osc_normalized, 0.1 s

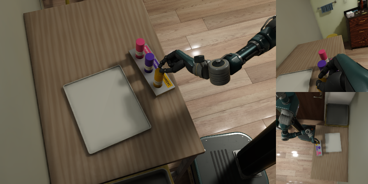R 412 -269 962, 82 0 -57, 0 -100 0, 0, tips 16 37 123, 17 56 124, 6 44 68, -10 40 61, -21 40 55. Camera 615 296 1896, -9 -45 -89, -99 16 2

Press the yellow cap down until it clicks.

[-0.003, 0.001, 0.003, 0.000, 0.000, 0.000, 0.92, 0.000, 0.000, 0.000, 0.000, 0.000, 0.000, 0.000, 0.000, 0.000, 0.000, 0.000, 0.000, 0.000, 0.000, 0.000]
